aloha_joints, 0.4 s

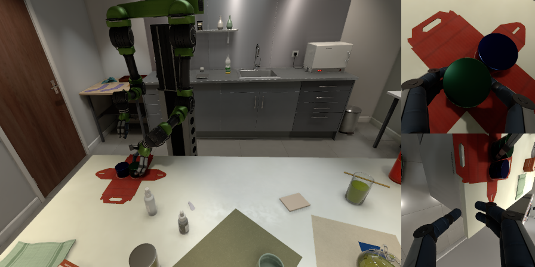R joints -24 -21 126 0 -105 1, 385 -85 997, 60 26 -76, 70 30 65, 25, tips 0 -21 145, 12 21 147, -12 21 147. L joints 6 3 89 50 -93 43, 553 143 938, 49 -27 -83, -49 -87 0, 61, tips 0 38 145, 12 -39 146, -12 -41 147. Torso joints 783. Base. Camera 1136 829 1605, -77 -39 -50, -43 90 -5
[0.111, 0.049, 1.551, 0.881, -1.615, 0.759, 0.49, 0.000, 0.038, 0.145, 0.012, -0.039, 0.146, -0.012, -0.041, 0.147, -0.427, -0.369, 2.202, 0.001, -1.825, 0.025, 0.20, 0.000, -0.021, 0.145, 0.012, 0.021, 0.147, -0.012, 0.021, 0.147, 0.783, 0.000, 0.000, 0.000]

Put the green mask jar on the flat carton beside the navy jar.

[0.111, 0.053, 1.532, 0.882, -1.608, 0.744, 0.37, 0.000, 0.016, 0.140, 0.012, -0.020, 0.144, -0.012, -0.021, 0.144, -0.426, -0.369, 2.202, 0.002, -1.824, 0.024, 0.20, 0.000, -0.021, 0.145, 0.012, 0.021, 0.146, -0.012, 0.021, 0.146, 0.783, 0.000, 0.000, 0.000]
